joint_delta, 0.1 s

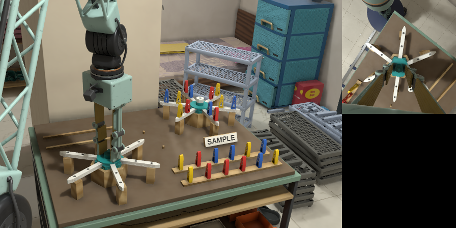R joints 38 24 131 0 26 -157, 460 -339 885, 0 0 -100, 88 47 0, 45. Torso joints 22. Base. Camera -568 -77 1538, 82 -36 -45, -39 -92 5

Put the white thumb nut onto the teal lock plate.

R500498499500502500500 B500500500
